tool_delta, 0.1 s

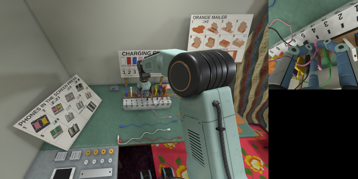R 70 543 478, 4 100 -2, -57 4 82, 2, tips 0 -2 145, 15 9 143, -5 6 147. Base. Camera 695, 0 71 71, 100 0 0

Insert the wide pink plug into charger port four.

R494508520499499500524t500522484i474485481m531479470 B500500500
